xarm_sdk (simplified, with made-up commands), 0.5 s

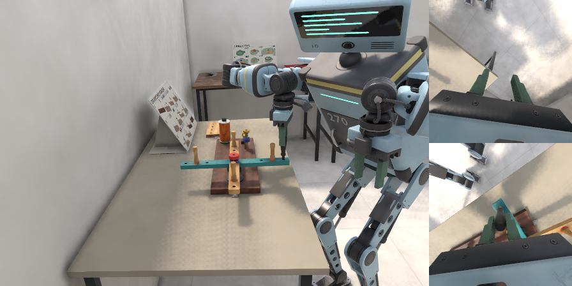R 373 -53 172, 0 1 -100, 76 65 0, 23. L 414 332 211, 0 1 -100, 0 100 1, 48. Base. Camera 1037 789 617, -39 -84 -38, -89 45 -7
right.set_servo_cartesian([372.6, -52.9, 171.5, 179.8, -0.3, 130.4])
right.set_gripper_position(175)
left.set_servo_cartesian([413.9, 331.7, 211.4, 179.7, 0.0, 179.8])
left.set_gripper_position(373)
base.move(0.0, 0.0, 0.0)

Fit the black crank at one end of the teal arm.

right.set_servo_cartesian([372.5, -52.6, 161.1, 179.8, -0.3, 130.4])
right.set_gripper_position(0)
left.set_servo_cartesian([414.1, 331.6, 211.4, 179.7, 0.0, 179.8])
base.move(0.1, 0.2, 0.0)
